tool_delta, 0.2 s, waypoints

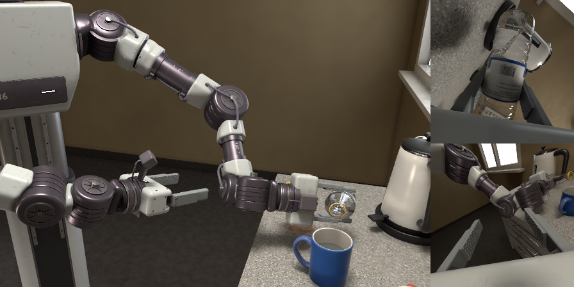R -59 393 749, 71 21 67, 68 0 -73, 88. L 305 451 768, 99 14 3, 12 -93 34, 57. Camera 554, 0 37 93, 100 0 0

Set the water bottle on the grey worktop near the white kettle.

R500500500 L494502505511499477497
